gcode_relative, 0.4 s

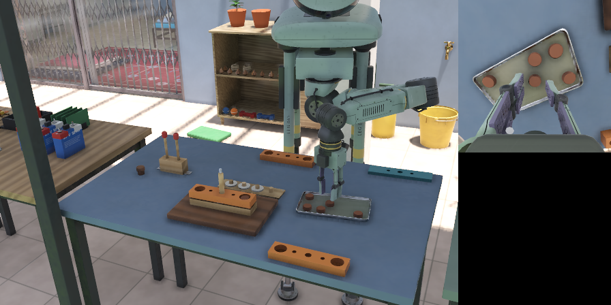R 605 37 60, 0 0 -100, -56 -83 0, 39. Base. Camera 1984 62 826, -88 -22 -42, -21 98 -6

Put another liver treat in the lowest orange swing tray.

G91 G1 X0.3 Y0.0 Z-26.4
